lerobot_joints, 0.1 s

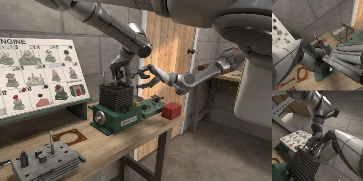R joints 45 61 -81 114 -77 -41 139, 572 -74 224, 67 56 -50, 38 32 87, 20, tips 15 26 134, 16 76 135, 7 47 80, -11 44 71. L joints 93 38 -98 115 55 -67 110, 608 -29 208, -12 -9 -99, -99 1 12, 5, tips 17 -35 122, 19 -65 124, 7 -48 69, -11 -45 62. Torso joints 690. Base. Camera 42 512 422, 64 -71 -29, -73 -68 6
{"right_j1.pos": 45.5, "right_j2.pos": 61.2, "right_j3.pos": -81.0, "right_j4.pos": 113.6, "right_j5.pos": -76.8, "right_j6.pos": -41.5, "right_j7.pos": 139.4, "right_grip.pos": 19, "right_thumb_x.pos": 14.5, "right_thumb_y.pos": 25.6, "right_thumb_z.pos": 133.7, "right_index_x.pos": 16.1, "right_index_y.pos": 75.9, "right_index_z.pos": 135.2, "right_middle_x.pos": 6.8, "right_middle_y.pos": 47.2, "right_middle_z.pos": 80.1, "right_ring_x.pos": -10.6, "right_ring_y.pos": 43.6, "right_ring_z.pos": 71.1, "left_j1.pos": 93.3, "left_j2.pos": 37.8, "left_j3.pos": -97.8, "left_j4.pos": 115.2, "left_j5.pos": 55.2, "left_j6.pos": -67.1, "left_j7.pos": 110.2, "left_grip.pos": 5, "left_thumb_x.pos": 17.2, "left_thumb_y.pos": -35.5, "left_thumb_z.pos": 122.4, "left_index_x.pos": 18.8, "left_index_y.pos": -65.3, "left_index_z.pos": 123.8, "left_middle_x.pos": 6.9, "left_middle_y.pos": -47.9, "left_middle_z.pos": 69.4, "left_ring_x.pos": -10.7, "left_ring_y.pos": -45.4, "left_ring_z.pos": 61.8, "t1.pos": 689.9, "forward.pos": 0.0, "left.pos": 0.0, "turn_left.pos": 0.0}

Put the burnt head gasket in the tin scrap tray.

{"right_j1.pos": 45.9, "right_j2.pos": 60.5, "right_j3.pos": -80.8, "right_j4.pos": 112.9, "right_j5.pos": -76.2, "right_j6.pos": -41.1, "right_j7.pos": 139.1, "right_grip.pos": 19, "right_thumb_x.pos": 14.5, "right_thumb_y.pos": 25.5, "right_thumb_z.pos": 133.7, "right_index_x.pos": 15.9, "right_index_y.pos": 76.0, "right_index_z.pos": 135.2, "right_middle_x.pos": 6.8, "right_middle_y.pos": 47.2, "right_middle_z.pos": 80.1, "right_ring_x.pos": -10.6, "right_ring_y.pos": 43.8, "right_ring_z.pos": 70.8, "left_j1.pos": 93.3, "left_j2.pos": 37.8, "left_j3.pos": -97.8, "left_j4.pos": 115.2, "left_j5.pos": 55.1, "left_j6.pos": -67.1, "left_j7.pos": 110.2, "left_grip.pos": 0, "left_thumb_x.pos": 17.8, "left_thumb_y.pos": -40.5, "left_thumb_z.pos": 120.8, "left_index_x.pos": 19.5, "left_index_y.pos": -60.8, "left_index_z.pos": 121.7, "left_middle_x.pos": 6.9, "left_middle_y.pos": -48.0, "left_middle_z.pos": 69.4, "left_ring_x.pos": -10.6, "left_ring_y.pos": -44.6, "left_ring_z.pos": 62.3, "t1.pos": 690.0, "forward.pos": 0.0, "left.pos": -0.1, "turn_left.pos": 0.0}
